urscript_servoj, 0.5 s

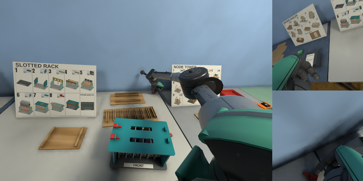R joints 95 56 -120 45 72 -62 91, 542 -658 817, 0 0 -100, 3 -100 0, 3, tips 15 33 124, 16 59 126, 6 43 72, -10 40 64, -21 39 58. L joints 96 101 -55 129 95 -84 30, 376 358 1126, -1 -1 -100, -100 0 1, 19, tips 15 -23 124, 15 -71 125, 7 -43 74, -10 -40 66, -21 -39 60. Torso joints 235. Base. Head -40 29. Camera 130 -59 1304, 60 -57 -57, -64 -76 9
servoj([1.6608, 0.9689, -2.0905, 0.7821, 1.2511, -1.0775, 1.5957]) # right
rq_move(247) # right
set_thumb([0.015, 0.033, 0.124]) # right
set_index([0.016, 0.059, 0.126]) # right
set_middle([0.006, 0.043, 0.072]) # right
set_ring([-0.010, 0.040, 0.064]) # right
set_little([-0.021, 0.039, 0.058]) # right
servoj([1.6817, 1.7686, -0.9533, 2.2555, 1.6513, -1.4687, 0.5245]) # left
rq_move(205) # left
set_thumb([0.015, -0.023, 0.124]) # left
set_index([0.015, -0.071, 0.125]) # left
set_middle([0.007, -0.043, 0.074]) # left
set_ring([-0.010, -0.040, 0.066]) # left
set_little([-0.021, -0.039, 0.060]) # left
set_torso([0.235])
set_base([0.000, 0.000, 0.0000])
set_head([-0.7007, 0.5001])

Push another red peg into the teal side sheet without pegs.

servoj([1.7596, 1.0710, -2.0936, 0.9685, 1.1831, -1.1174, 1.5907]) # right
rq_move(255) # right
set_thumb([0.016, 0.051, 0.118]) # right
set_index([0.018, 0.042, 0.119]) # right
set_middle([0.007, 0.043, 0.067]) # right
set_ring([-0.010, 0.040, 0.060]) # right
set_little([-0.021, 0.039, 0.055]) # right
servoj([1.6827, 1.7716, -0.9531, 2.2571, 1.6531, -1.4681, 0.5237]) # left
rq_move(204) # left
set_thumb([0.015, -0.024, 0.124]) # left
set_middle([0.006, -0.043, 0.074]) # left
set_base([0.000, 0.000, 0.0003])
set_head([-0.6979, 0.5005])
